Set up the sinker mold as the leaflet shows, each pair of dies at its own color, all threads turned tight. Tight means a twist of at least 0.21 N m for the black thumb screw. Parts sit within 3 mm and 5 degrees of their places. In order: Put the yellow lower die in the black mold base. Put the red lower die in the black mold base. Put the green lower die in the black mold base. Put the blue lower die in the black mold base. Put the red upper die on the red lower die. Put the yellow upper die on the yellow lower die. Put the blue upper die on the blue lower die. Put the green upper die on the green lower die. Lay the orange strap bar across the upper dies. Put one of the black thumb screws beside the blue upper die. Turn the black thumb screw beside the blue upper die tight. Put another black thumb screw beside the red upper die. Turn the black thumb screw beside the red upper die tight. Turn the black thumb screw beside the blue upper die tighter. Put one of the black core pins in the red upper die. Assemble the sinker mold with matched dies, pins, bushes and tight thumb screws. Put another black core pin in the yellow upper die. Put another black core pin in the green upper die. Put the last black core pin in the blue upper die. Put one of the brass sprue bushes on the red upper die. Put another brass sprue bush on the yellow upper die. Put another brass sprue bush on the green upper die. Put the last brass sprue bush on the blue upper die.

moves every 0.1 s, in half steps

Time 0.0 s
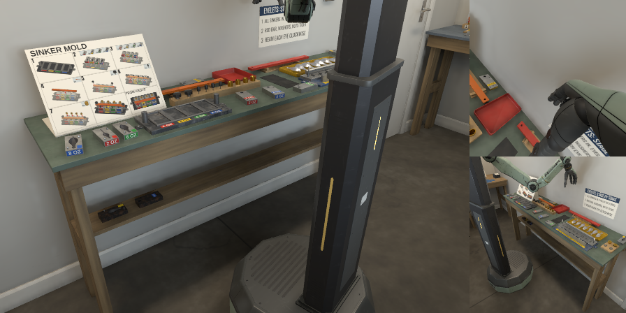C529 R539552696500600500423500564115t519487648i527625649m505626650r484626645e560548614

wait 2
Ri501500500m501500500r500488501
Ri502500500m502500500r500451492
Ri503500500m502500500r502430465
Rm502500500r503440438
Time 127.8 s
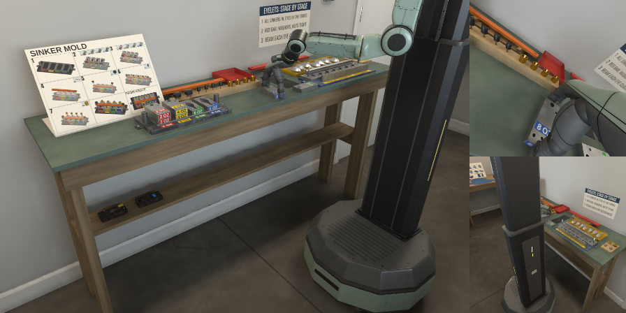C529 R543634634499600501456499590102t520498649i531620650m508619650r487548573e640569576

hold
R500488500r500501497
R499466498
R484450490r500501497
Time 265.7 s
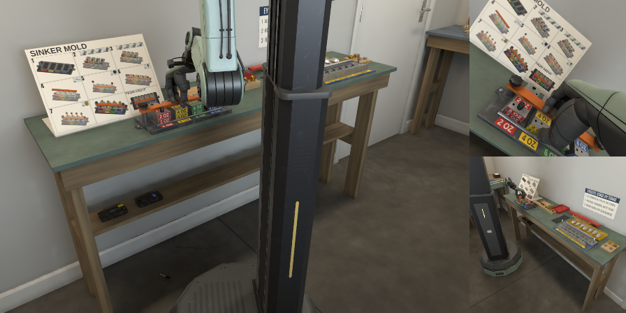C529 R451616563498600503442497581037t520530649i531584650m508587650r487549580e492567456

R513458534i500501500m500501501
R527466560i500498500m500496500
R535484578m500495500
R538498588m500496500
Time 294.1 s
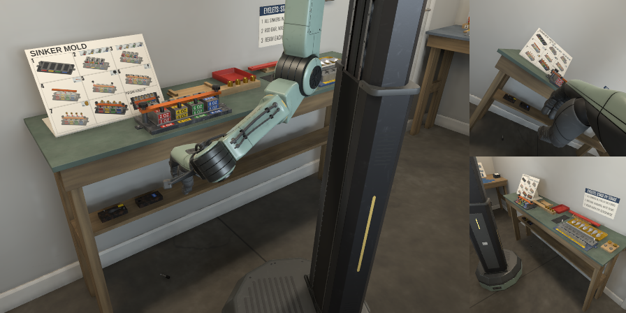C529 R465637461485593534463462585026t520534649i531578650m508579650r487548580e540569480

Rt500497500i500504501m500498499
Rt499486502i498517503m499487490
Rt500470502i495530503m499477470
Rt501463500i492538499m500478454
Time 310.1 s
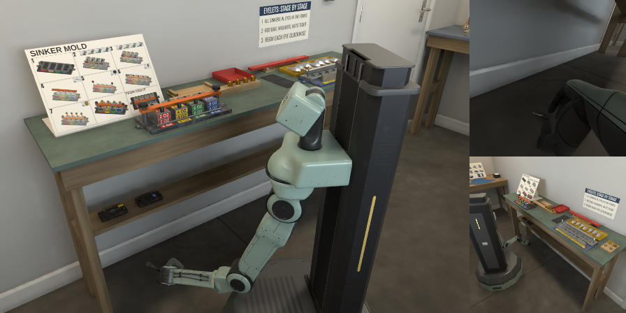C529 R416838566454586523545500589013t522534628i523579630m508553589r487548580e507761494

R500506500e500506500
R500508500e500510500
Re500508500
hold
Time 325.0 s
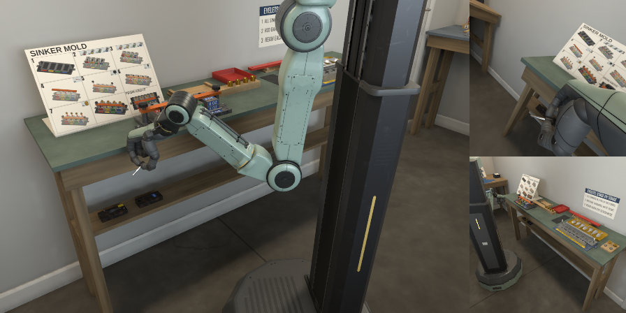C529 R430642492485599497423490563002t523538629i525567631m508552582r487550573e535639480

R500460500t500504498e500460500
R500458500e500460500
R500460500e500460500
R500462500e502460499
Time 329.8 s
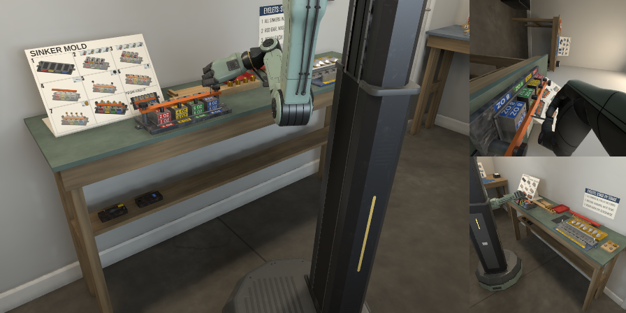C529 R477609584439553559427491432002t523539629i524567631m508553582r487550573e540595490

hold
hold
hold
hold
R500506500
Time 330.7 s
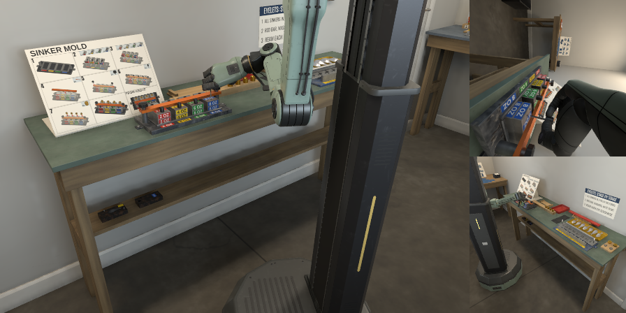C529 R477613584439553559427491433002t523539629i524567631m508553582r487550573e540595489

R502506499
R500502500
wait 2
R500502500
R500506500
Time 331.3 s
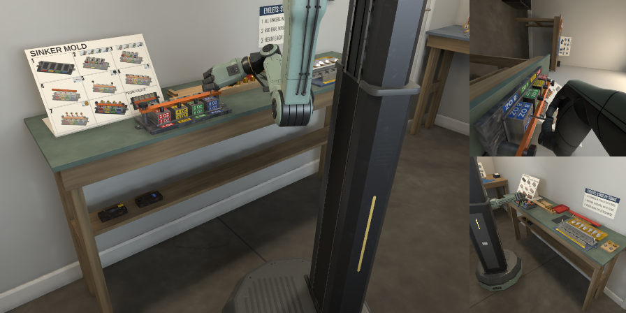C529 R477613584439553559427491433002t523539629i524567631m508553582r487550573e540595489

R500508500
R499508498
R499510498
R500510500
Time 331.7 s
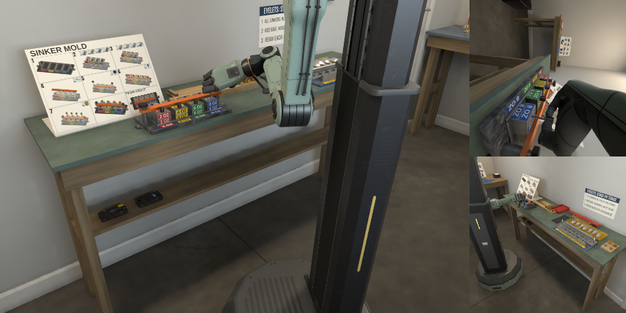C529 R477616584439553559427491433002t523539629i524567631m508553582r487550573e540595488

R500508500
R500506500
R500504500
hold
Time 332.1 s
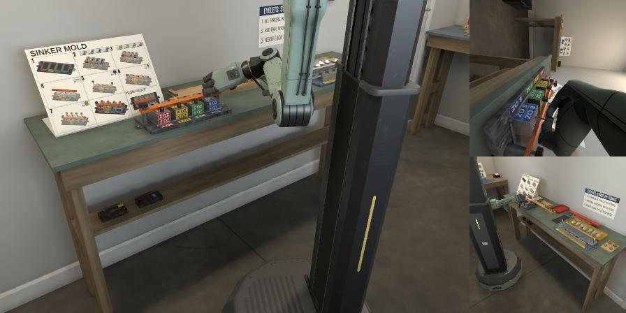C529 R477617584439553559427491433002t523539629i524567631m508553582r487550573e540595488

hold
R500506500
R500512500
R500514500
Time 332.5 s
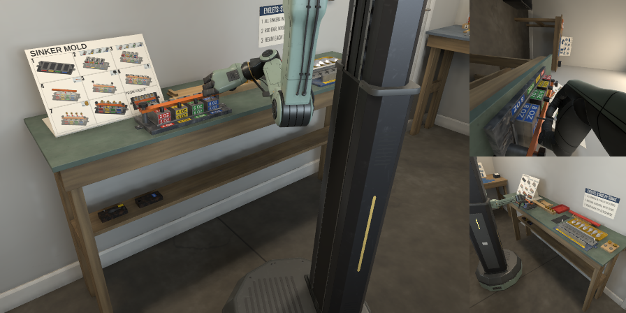C529 R477618584439553559427491433002t523539629i524567631m508553582r487550573e540595488

R500512500
R500512500
R500512500
R500512500
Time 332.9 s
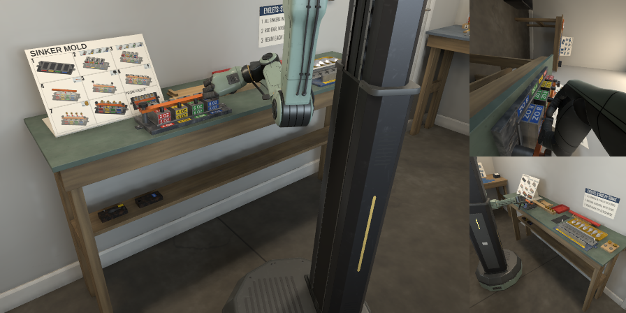C529 R477621584439553559427491433002t523539629i524567631m508553582r487550573e540595488

R500512500
R500508500
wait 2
R500502500t501501500i500498499
R500500500t499500500i500499500
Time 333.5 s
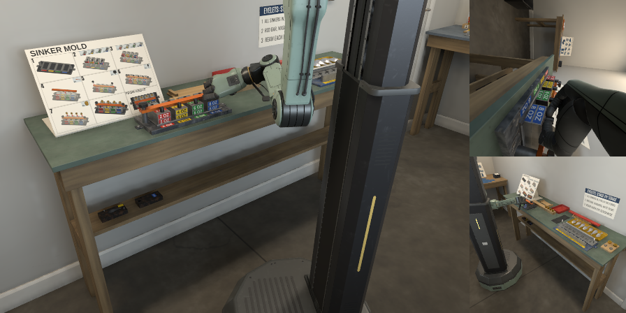C529 R477622584439553559427491433002t522539629i524567631m508553582r487550573e540595488

Rt500499500i500501500
R500500500
Rt501499500i500502500
Rt501498500
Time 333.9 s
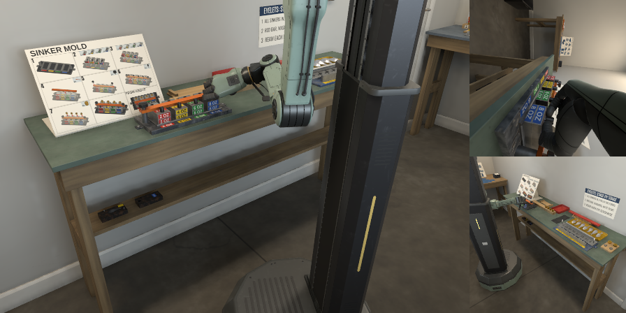C529 R477622584439553559427491433004t521538629i524569632m508553582r487550573e540595488

Rt500494500i499506500
Rt501490501i499510499m500500503r500499503
Rt501490501r500499505
Rt501494500m500499506r500499505
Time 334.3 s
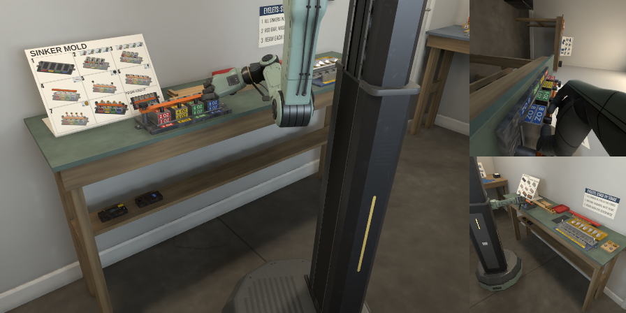C529 R477622584439553559427491433017t521530629i523578631m508553584r487549576e540595488

R500500500t501495500i499503500
Rm500500504r500500502
Rt502498500i500501500
Rt502500499
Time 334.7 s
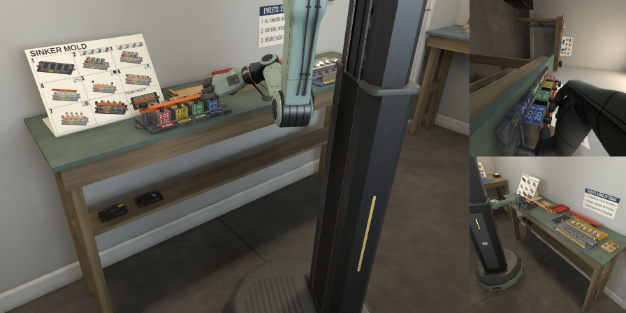C529 R477622584439553559427491433022t522526629i523580631m508553589r487549579e540595488

R500496500t502501499
R500486500t502502500
R500476500t500503501
R502470499t499504501
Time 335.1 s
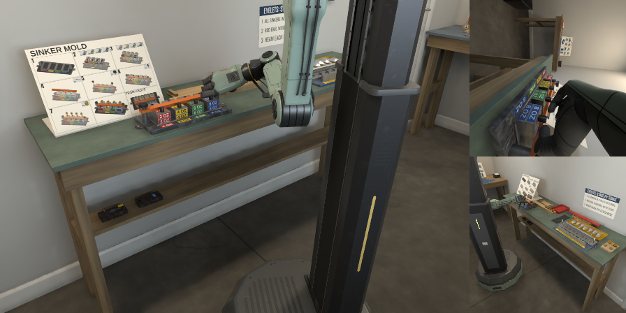C529 R477619584439553559427491433019t523528629i523580631m508553589r487549579e540595488

R505466498t499504500
R511458500t499504500
R514456498
R514462498
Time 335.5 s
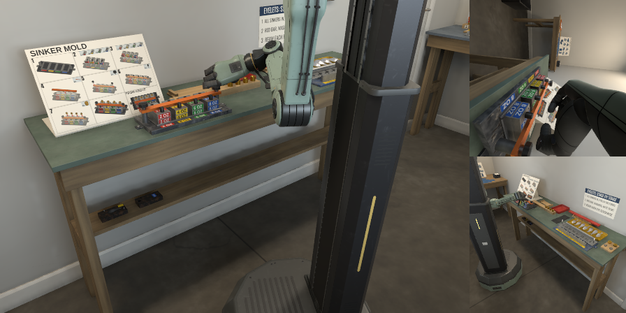C529 R479610584439553559427491433015t522532629i523580631m508553589r487549579e540595489

R508476499
R504490500
hold
R500500500
hold
Ri500501501
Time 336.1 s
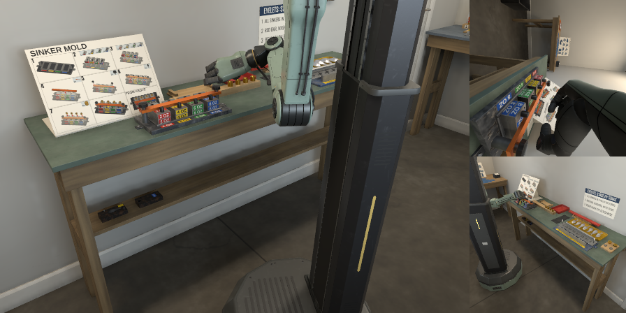C529 R480607584439553559427491433015t522533629i523580631m508553589r487549579e540595489

Rt501495507i499508510m499500510
Rt500480518i501524519m498511535
Rt500465519i503536517m499544555
Rt500464511i505535506m501569547
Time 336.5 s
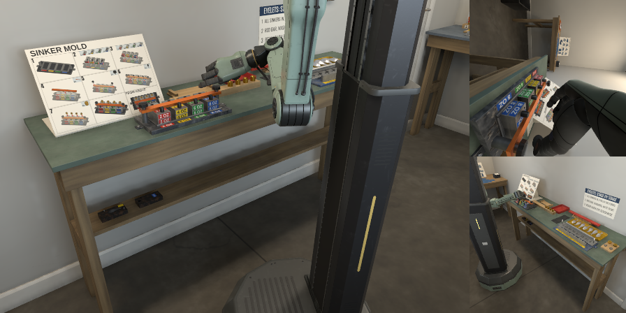C529 R480607584439553559427491433052t523514646i523606650m506564626r487549579e540595489

Rt498474501i507519499m502552525
Rt497487498i505507498m502530503
Rm501513500
Ri501501500
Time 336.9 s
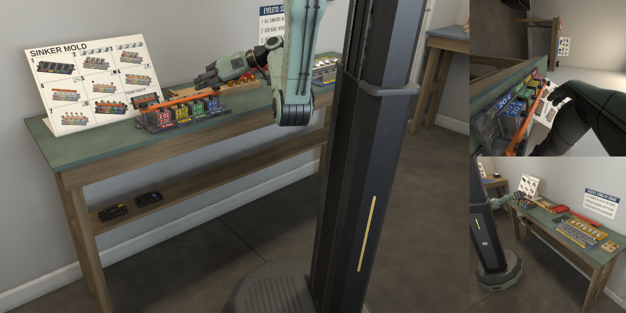C529 R480607583439553559427491433115t520488647i530625649m508621650r487549579e540595489

Rm500505500
hold
Rt500502501i500497501
R502496510494506501500t500509501i500494501m500496500
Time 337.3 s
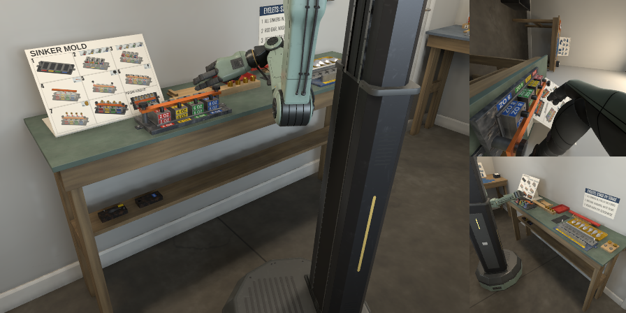C529 R480607584439553559426491433115t519488648i530624650m508626650r487549579e540595489

R505492526487516499500t500512501i500491500m500493500
R509496544477526497500t500513500i500490500m500490500
R514504560468536497500t500511500i500490500m500489500
R516508570463542497500t500511500i500490500m500489500
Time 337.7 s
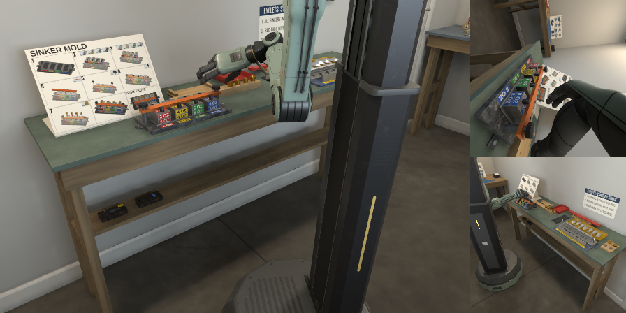C529 R483608595454567559413480454089t519504649i530611650m508613650r487549579e540594495

R516510574463544497500t500511500i500489500m500489500
R516510574463544495500t500511500i500489500m500489500
R518510573463544495500t500511500i500489500m500489500
R516510574463544497500t500510500i500489500m500489500
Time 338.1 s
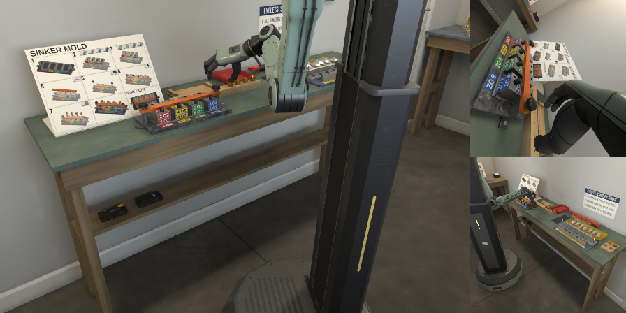C529 R487611609473582550404475488065t519516649i530599650m508601650r487549579e539592506

R516512574463544497500t500509500i500489500m500489500
R518512575463544495500t500501500i500495500m500489500
R519510577463544495500t500501500i500496500m500495500
R517512578463544497500t500502500m500497500
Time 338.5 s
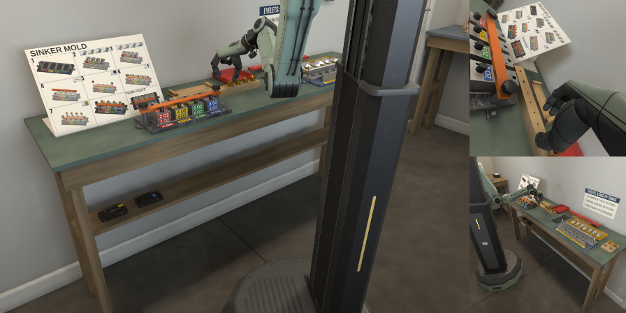C529 R493614627490596527407482531048t519522649i530589650m508589650r487549579e537587522

R517512576463542497500m500499500
R517510567467538495500i500498500m500498500
R514508555474532496500t501509499i500494499m500494499r500500497
R509508540483522497500t500501500i500499500m500499500r500499500
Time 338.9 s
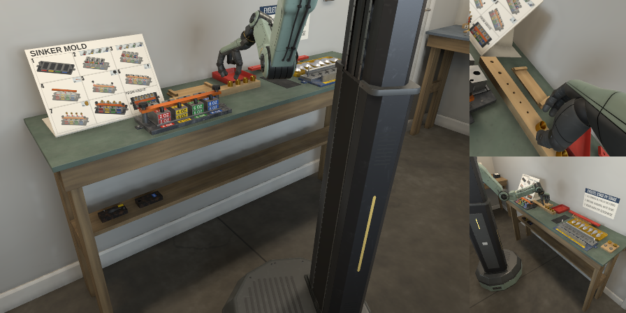C529 R496617639496600507418493556041t520526648i530586650m508586650r487549579e535577538

R506506524490514498500i500501500m500501500r500500501
R503506512495508498500r500500502
R502506504
R500504500500500500500
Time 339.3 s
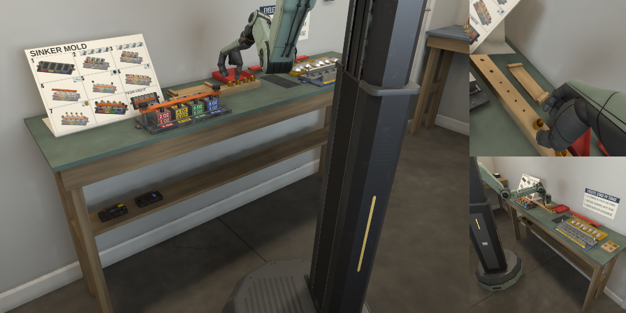C529 R497618643498600501422498562042t519525649i530587650m508587650r487549580e534574542

hold
hold
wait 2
R497516499t500503500i500498500m500498500
R496530500t500506500i500495500m500495500
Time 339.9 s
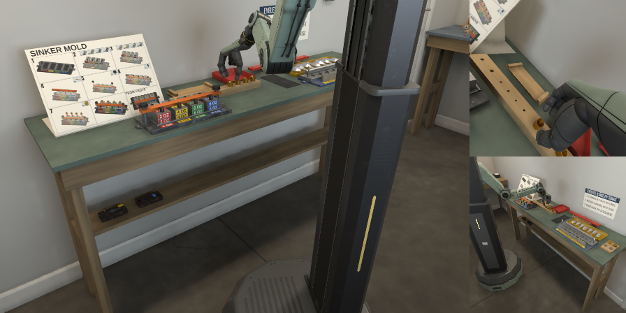C529 R497620643498600501422497562042t519526649i530586650m508587650r487549580e534574542

R497534499t500509500i500491500m500492500
R500528500t500511500i500490500m500490500
R500516500t500511500i500489500m500489500
R500504500t500501500i500499500m500499500
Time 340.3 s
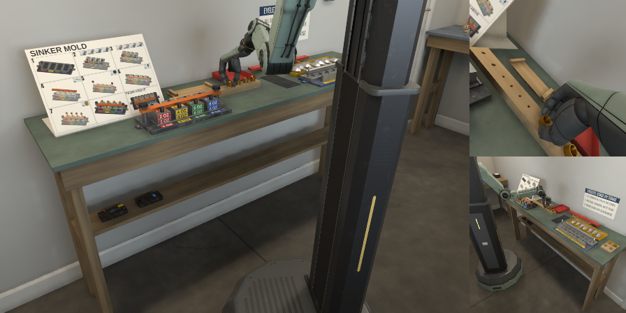C529 R496626643498600501422498562022t520536649i530577650m508577650r487549580e534575542

Rt501506498i500496499m500497499r500500498
Rt501513496i499494498m500496498r500500496
Rt502519494i499489497m499490497
Rt501516495r500500496
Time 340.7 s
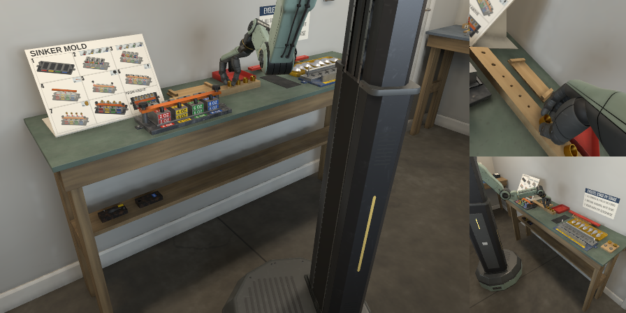C529 R496626643498600501422498562013t520541648i531573650m508573649r487549576e534575542

Rt500509497i499494498m500495498r500500497
R500496500r500500497
R499476498r500501497
R491458491500498500500t501510497r500501497
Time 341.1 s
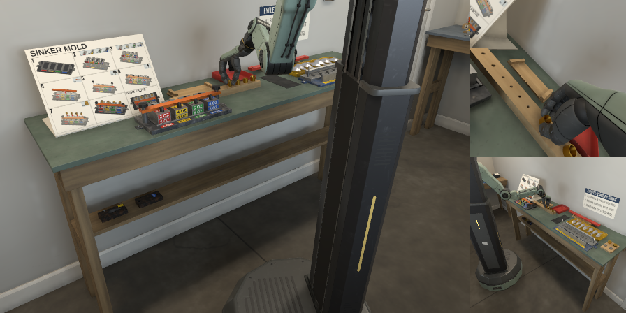C529 R496625642498600501422498562013t520541648i531572649m508573649r487549573e534575542

R467464466500492500500
R440480439500486500500t501512496i499494498r500501497
R427488425500482500500t501514496i499493498m500494498
R427492425500482500500t501516495m500493497r500501498
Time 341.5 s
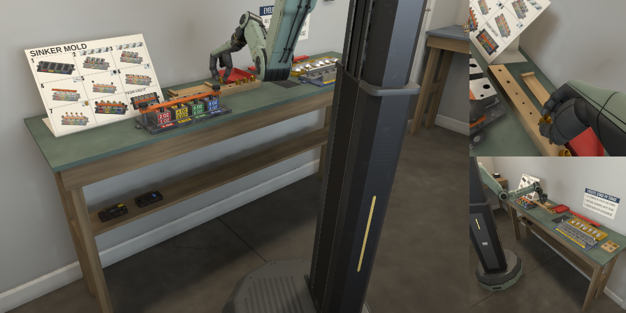C529 R485618631498600502416497554012t520541647i531572649m508573649r487550569e530579535

R428492427498482501500r500501498
R428492427498482501500t501515495i498492497
R428492427498484501500
R427494425498482501500
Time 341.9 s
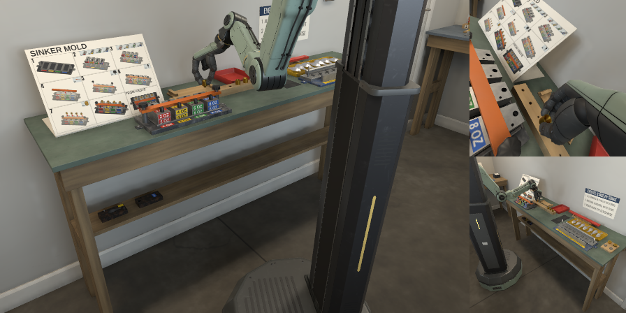C529 R469616615498600501410497543012t520542647i531572649m508573649r486551567e525583527

R427494425498482501500
R428492427500482500500
R428492427500482500500
R428492427498482501500
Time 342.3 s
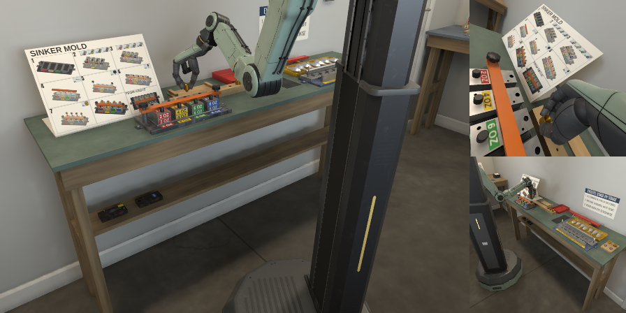C529 R454615600498600501405498531012t520542647i530572649m508573649r486551567e521585520

R428490427498482501500
R430492426498484501500
R430492426499484503500
R430492428499482503500
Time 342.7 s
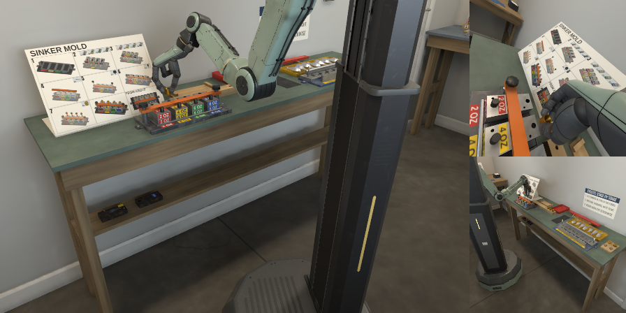C529 R436613582498600501401498517012t520542647i530572649m508573649r486551567e515586515

R440494439498484501500t501511496i499493498m499494497
R454496455500488500500t501513496i499492498m499493497
R472502473t501514496
R487508486498498501500t501512497i499493498m500494498
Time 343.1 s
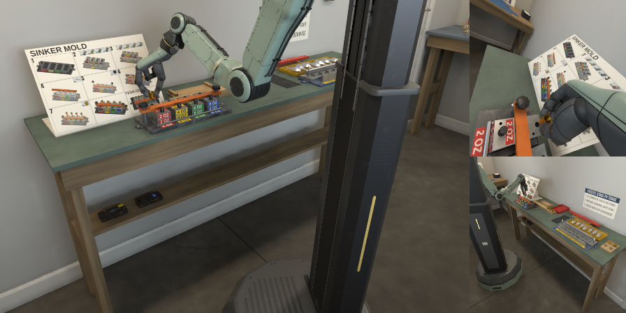C529 R426612572498600501400498508012t520541647i531572650m508572649r486551567e511585513

R498508495t501510497i499495498m500495498
R500504500t501509497m500496498
hold
R500500500
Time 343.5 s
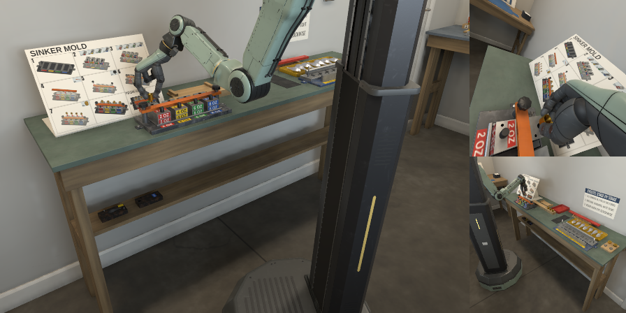C529 R425614570498600500400498508012t520541648i531572649m508573649r486551567e511586513

hold
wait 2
R503508501499500503500
R503516503496500506500
R503516501
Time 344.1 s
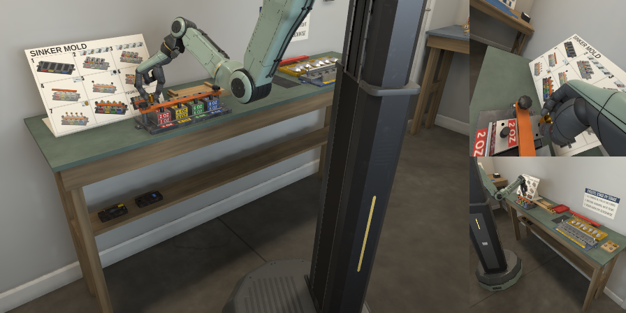C529 R425616571495600499400496508012t520541648i531572649m508573649r486551567e512586513

R500512500
R500510500
R500508500
R500506500
